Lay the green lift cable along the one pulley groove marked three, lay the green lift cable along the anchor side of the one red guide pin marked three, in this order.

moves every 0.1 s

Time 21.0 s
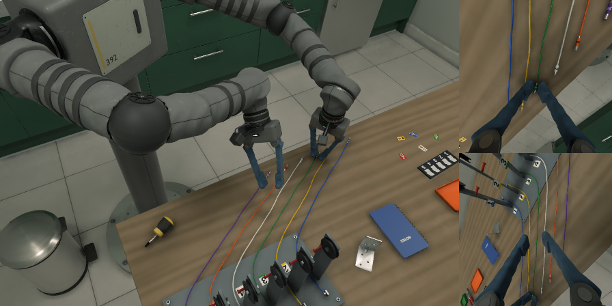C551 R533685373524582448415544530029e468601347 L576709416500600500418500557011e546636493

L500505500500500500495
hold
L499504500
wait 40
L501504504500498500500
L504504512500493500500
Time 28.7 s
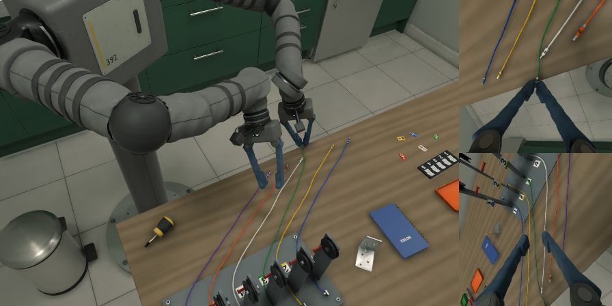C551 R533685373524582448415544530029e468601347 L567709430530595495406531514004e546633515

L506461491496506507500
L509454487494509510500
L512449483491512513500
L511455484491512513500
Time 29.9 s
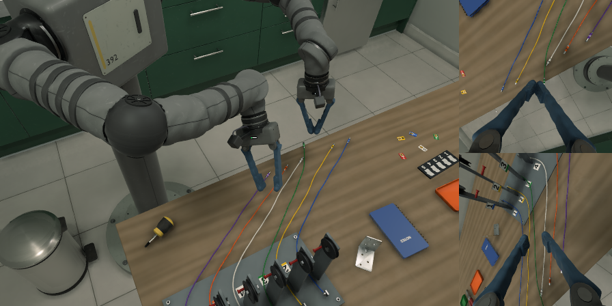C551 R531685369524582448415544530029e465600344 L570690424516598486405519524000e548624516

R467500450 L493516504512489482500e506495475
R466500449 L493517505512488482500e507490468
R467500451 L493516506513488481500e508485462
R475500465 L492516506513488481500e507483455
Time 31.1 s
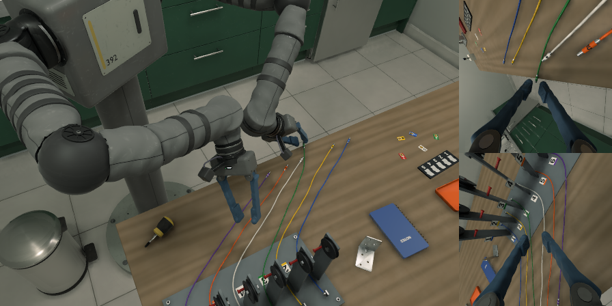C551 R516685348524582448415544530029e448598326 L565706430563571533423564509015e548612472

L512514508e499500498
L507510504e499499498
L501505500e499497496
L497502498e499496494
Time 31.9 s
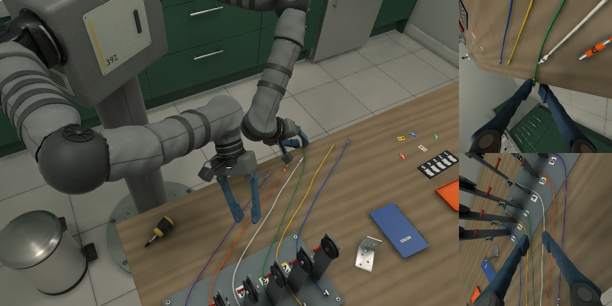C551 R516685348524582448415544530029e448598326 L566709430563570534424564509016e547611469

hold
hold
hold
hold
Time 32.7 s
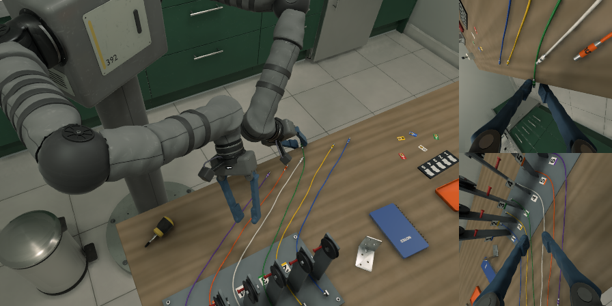C551 R516685348524582448415544530029e448598326 L565709430563569534424565509016e547611468

R500500499
L498500499502498497500
hold
hold
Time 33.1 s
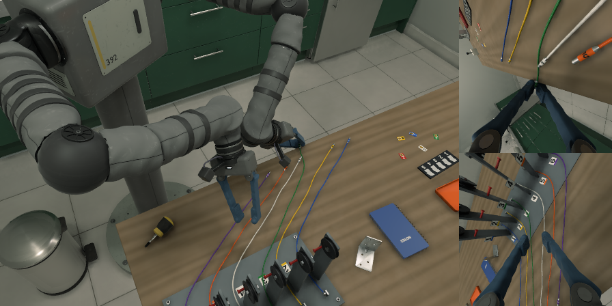C551 R516685348524582448415544530029e448598326 L564709430565566538427568508005e545611464

hold
hold
hold
L502491501499503505500
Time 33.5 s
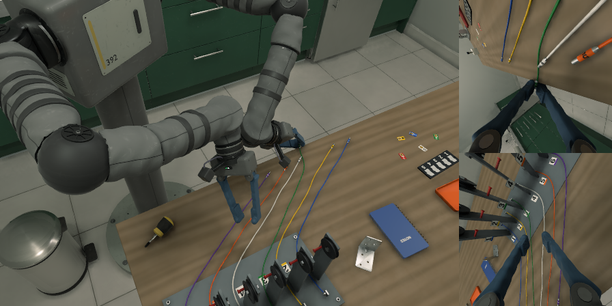C551 R516685348524582448415544530029e448598326 L564709430565565538427568508005e545611463

L505481501497505509500
L509472499495508513500
L510469495493510516500
L510469490492511518500
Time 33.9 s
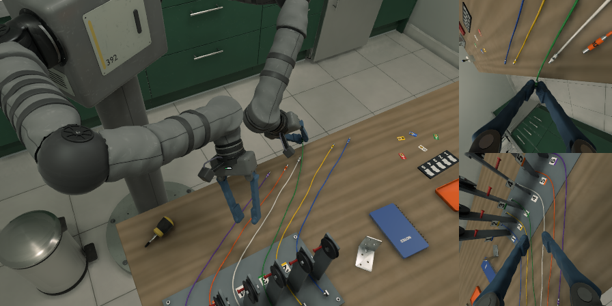C551 R516685348524582448415544530029e448598326 L566702429559574531420559511005e549604474

L510470487491512519500
R500500501 L510471486491513520500
R501500502 L510471485490513520500
R505500507 L509470485490513520500
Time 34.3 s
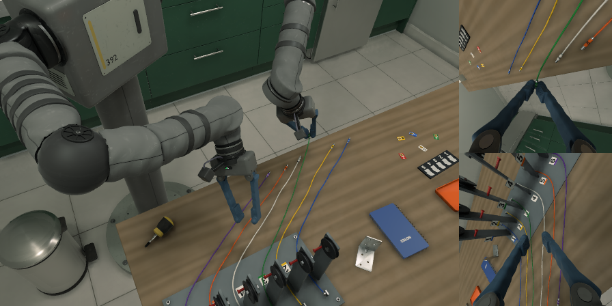C551 R516685348524582448415544530029e448598326 L569693425544588516411542518005e551599489

R509500513 L509470485490513520500
R516500523 L509470486490513521500
R522500532 L509470486491513521500
R527500540 L509470486490513520500
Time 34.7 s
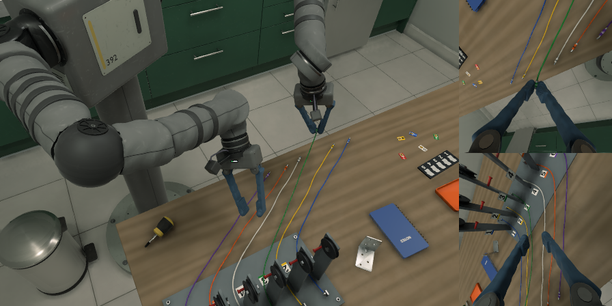C551 R521685354524582448415544530029e454599331 L572683421524597502407523528005e552597499

R529500544 L509470486490513520500
R530500546 L509470486490513520500
R529500544 L508471486491512519500
R521500532 L506478489493509514500
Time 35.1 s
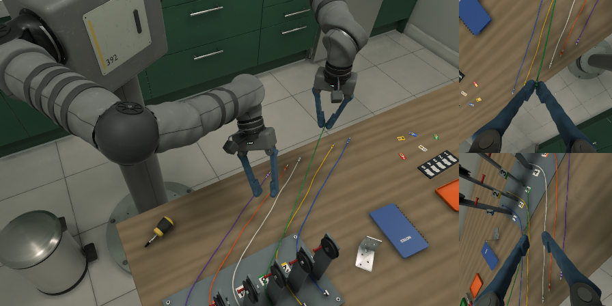C551 R530685368524582448415544530029e465601343 L575674416501600490408505540005e551596502

R512500518
hold
hold
R500500501
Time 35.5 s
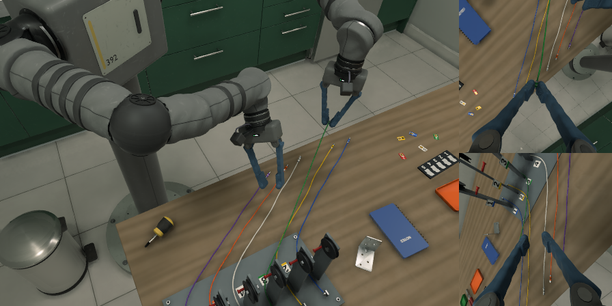C551 R533685373524582448415544530029e468601347 L575670415494599487410500544005e551596501

hold
hold
hold
R520503498501504502500
R539505496502508504500
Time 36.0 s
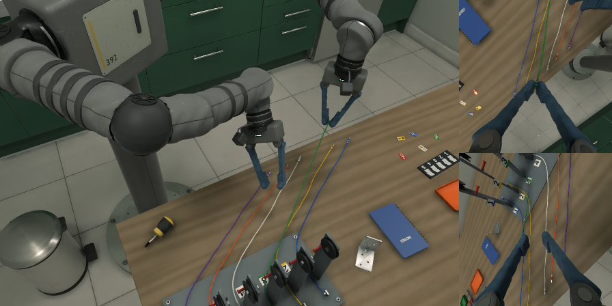C551 R536686372522583448415543532029e468602348 L575670415494599487410500544005e551596501

R549509493502510505500
R545513491502509505500
R531518488501506503500
R519522486
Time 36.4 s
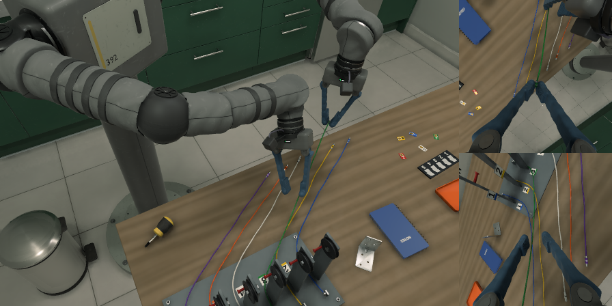C551 R549690369512585448417537541029e475608359 L575670415494599487410500544005e551596501

R510519488
R505512491
R502506496
hold
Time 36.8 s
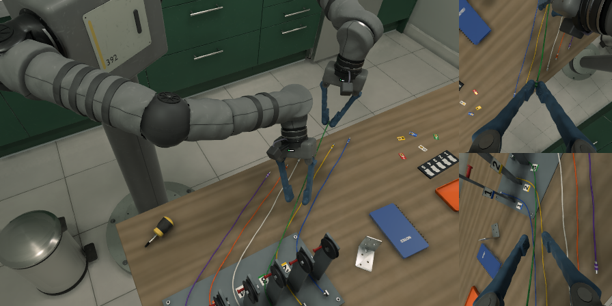C551 R551694366512584448417537541029e475612360 L575670415494599487410500544005e551596501

hold
R500500500500500500470
hold
hold
hold
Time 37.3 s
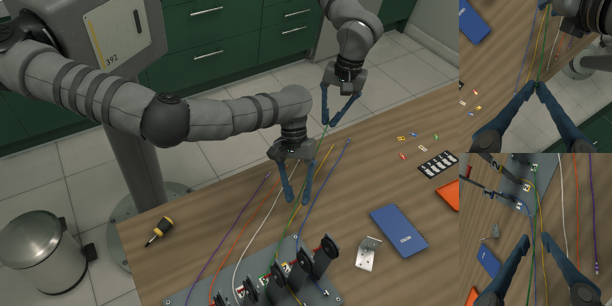C551 R551694366512584448417538541018e475612360 L575670415494599487410500544005e551596501

hold
hold
hold
hold
R485484498500495502500 L487500489499501501500
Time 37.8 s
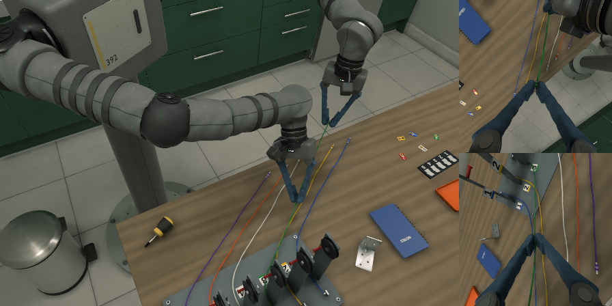C551 R551694366512584448417538541000e475612360 L575670415494599487410500544005e551596501

R471468497500490505500 L473499477497501502500
R459455494500486506500 L462499467495502503500
R454451494500484507500 L459498463495502503500
R453451491500483508500 L458499463494502504500
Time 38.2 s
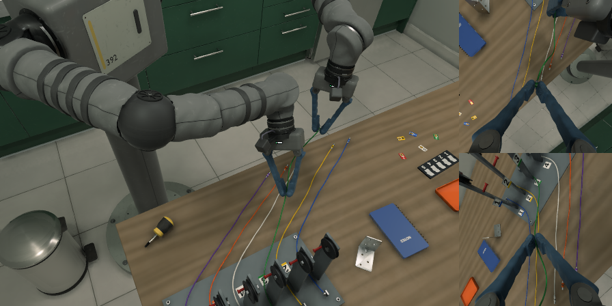C551 R541683365515585449411534530000e469600349 L566670406492598483411500545005e552597498

R453451488500483509500 L458497463494502504500
R454453481500483509500 L458496464494502504500
R455454475499482509500 L459495465493502503500
R457456468499481509500 L460494466493502503500
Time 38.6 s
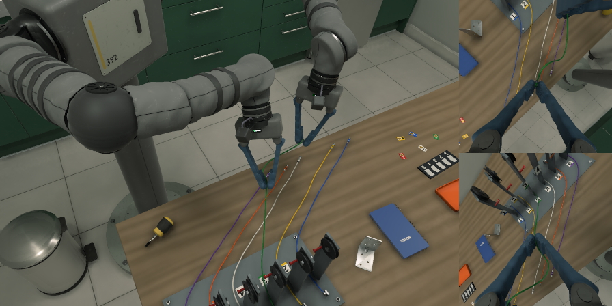C551 R526667360518586452404526511000e457586336 L552669395487597477412499547005e552599492

R458458464499481510500 L460492466493503503500
R461460460500481510500 L462492465493503504500
R464462456500482510500e441470470 L464492463493503504500
R468465452500482509500 L468493460494502504500
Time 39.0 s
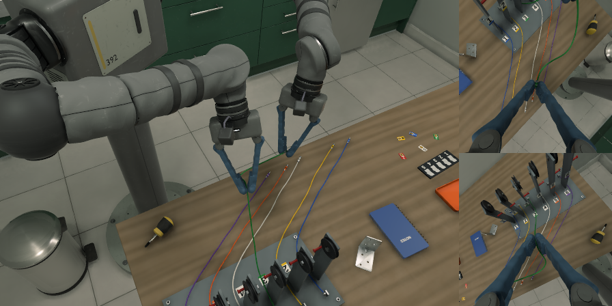C551 R513654348519588456402516490000e439576325 L540667384483594471413500550005e551601486

R473467450500482509500 L472492457493502504500
R481469448500482508500 L477493454493502504500
R489470446500482509500 L483494452492502504500
R500470446501483509500 L493494449492501504500
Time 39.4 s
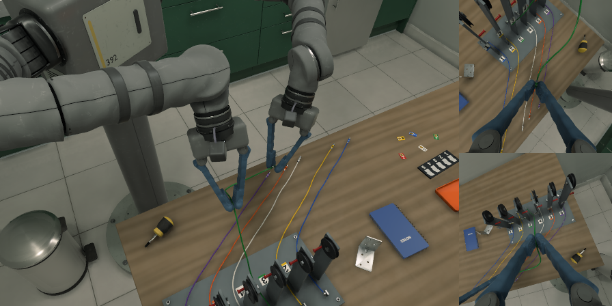C551 R506644332519590460405507470000e421571318 L531664369478591465414500552005e549604476

R510471447502485509500 L501495447491501505500
R521473449502489509500 L508495448491500505500
R528475451503493508500 L514495450491500504500
R533479455503496507500 L516494455492499504500
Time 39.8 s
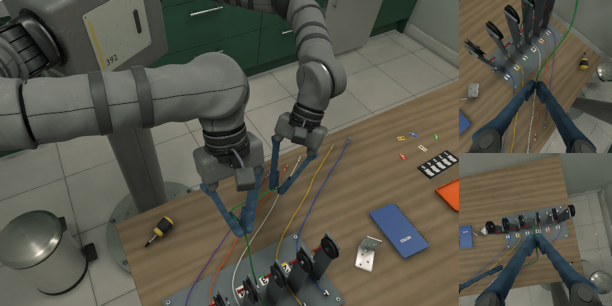C551 R511635315515593465410498457000e420568319 L533663353473586457415499553005e545607464

R535483460503498506500 L518495461492499503500
R535486469502499506500 L518496470493499503500
R535489478502500505500 L519497479494500503500
R532491490501500504500 L519500488495500502500
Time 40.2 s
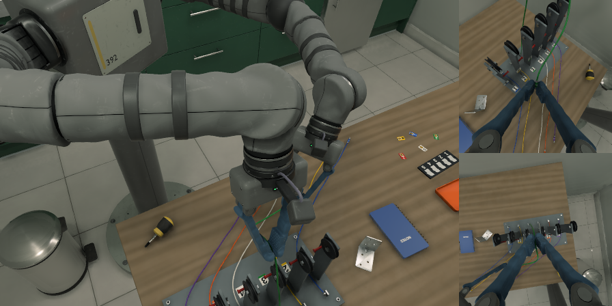C551 R522630303508595469411493456000e433568325 L538661342469582451415499552005e541610455

R529494499501500503500 L519501495495500502500
R520496503 L514501499
R511498503
L503500500
